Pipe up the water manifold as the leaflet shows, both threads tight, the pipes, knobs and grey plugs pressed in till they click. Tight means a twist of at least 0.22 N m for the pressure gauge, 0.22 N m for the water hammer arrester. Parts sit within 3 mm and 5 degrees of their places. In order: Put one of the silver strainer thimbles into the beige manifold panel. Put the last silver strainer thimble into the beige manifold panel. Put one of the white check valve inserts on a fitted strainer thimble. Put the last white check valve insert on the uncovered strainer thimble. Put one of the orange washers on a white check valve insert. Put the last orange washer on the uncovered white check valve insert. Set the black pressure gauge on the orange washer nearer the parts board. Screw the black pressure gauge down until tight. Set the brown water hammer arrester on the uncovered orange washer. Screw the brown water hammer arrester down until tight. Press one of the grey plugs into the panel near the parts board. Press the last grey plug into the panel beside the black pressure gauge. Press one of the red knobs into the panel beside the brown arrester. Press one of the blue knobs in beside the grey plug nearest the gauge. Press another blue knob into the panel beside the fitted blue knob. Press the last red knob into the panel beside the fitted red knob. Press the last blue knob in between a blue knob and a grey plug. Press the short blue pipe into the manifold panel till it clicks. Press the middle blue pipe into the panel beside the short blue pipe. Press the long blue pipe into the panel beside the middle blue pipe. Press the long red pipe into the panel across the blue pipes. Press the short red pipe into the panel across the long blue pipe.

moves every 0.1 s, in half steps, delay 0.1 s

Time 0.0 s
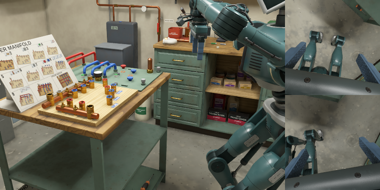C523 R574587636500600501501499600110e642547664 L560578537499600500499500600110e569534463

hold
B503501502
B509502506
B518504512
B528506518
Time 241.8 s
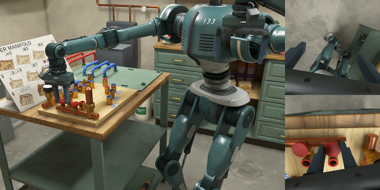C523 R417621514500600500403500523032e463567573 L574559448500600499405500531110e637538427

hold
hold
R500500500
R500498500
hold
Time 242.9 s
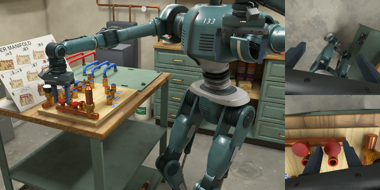C523 R417621514500600500403500523043e463566573 L574559448500600499405500531110e637538427

R500492500
R500480500
R500462508
R504448522
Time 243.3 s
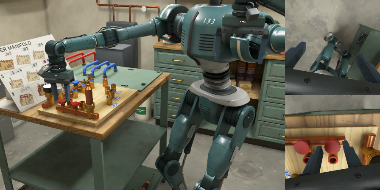C523 R417618514500600500403500523043e463566573 L574559448500600499405500531110e637538427

R509452552
R515474584
R518492605501502499507
R519500612501506499500
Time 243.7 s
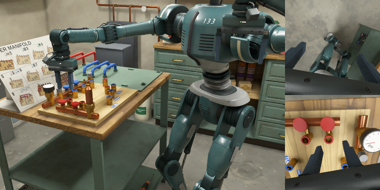C523 R420610527500600500403500523043e461564586 L574559448500600499405500531110e637538427

R519500610500508500500e515496611
R519500612500512500500e524490611
R521502611501516499500e530486603
R521502611500516497500
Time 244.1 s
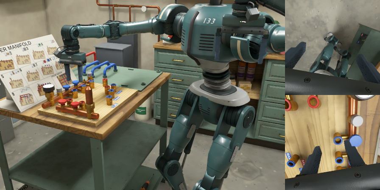C523 R424609551499600500405499530050e464563611 L574559448500600499405500531110e637538427

R521502611500516497500
R519500610501516499500
R519500610501516499500
R521500608500516500500
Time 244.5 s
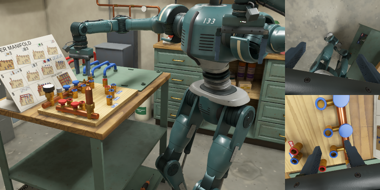C523 R429610576500600500409500542050e474559632 L574559448500600499405500531110e637538427

R519500610500516500500
R518500608501516499500
R519500610501518499500
R522500609500516500500
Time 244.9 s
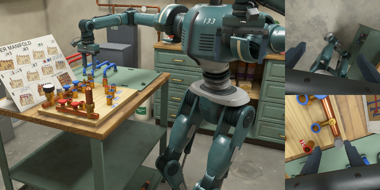C523 R434610600500600500415500553050e487551648 L574559448500600499405500531110e637538427

R521500608500516500500
R519500610501516499500
R518500608501516499500e555474526
R518500608500516500500e555480523
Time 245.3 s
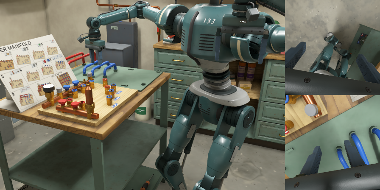C523 R438610623500600500422500563050e502542657 L574559448500600499405500531110e637538427

R519500610500516500500
R521500611500516500500
R519500610500516500500
R518500611501516501500
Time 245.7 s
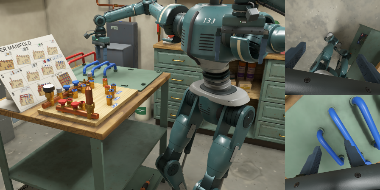C523 R443610647500600499431501572050e513537661 L574559448500600499405500531110e638538427

R518500608503516500500
R519500610501514499500
R519506607500510500500
R519514610
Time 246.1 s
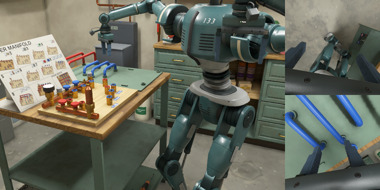C523 R447610671500600500439501579050e518536662 L574559448500600499405500531110e638538427

R516532593
R510558560
R504564534
R501548511
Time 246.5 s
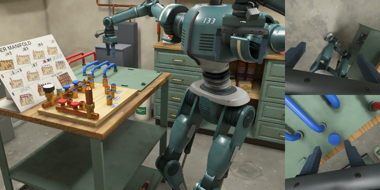C523 R451619688500600499440501580050e517540663 L574559448500600499405500531110e638538427

R499528501501502501500
hold
hold
hold
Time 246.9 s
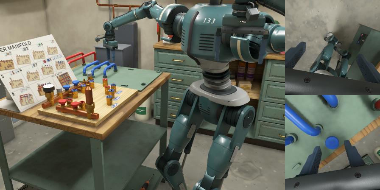C523 R451624689500600500440500580050e515542662 L574559448500600499405500531110e638538427

R501504501
R503510500
R501518499
R501526499
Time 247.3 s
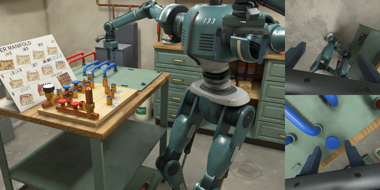C523 R451626689500600500440500580050e515542662 L574559448500600499405500531110e637538427

R500528500
R500528500
R501522499
R500512500
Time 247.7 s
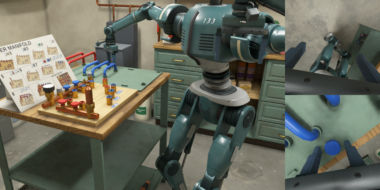C523 R451632689500600500440500580050e513544662 L574559448500600499405500531110e637538427

R500506500
R500502500
hold
R500500500499500499472
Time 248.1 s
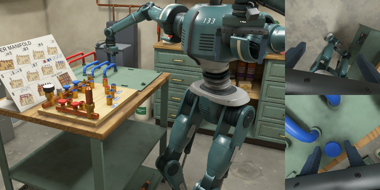C523 R451633689500600500440500580050e513545662 L574559448500600499405500531110e637538427

hold
R500500500
hold
hold
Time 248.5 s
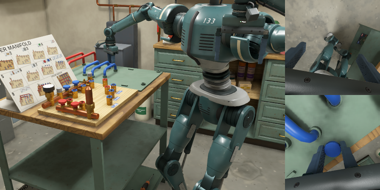C523 R451633689500600499440501580032e512545662 L574559448500600499405500531110e637538427

hold
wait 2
R500488500
R500472500
R500448500
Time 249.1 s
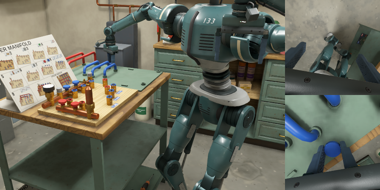C523 R451631689500600499440501580032e513544662 L574559448500600499405500531110e637538427

R501426499
R497414486500502500500
R493416469501504499500
R487440440501506499500
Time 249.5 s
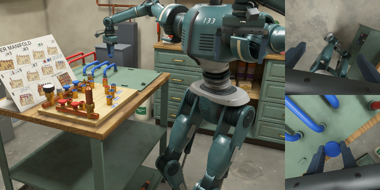C523 R451615687500600500441500581032e517539663 L574559448500600499405500531110e637538427

R479468413500510500500
R476486399499510499500e494498497
R475496396499510499500
R474500398499512501500
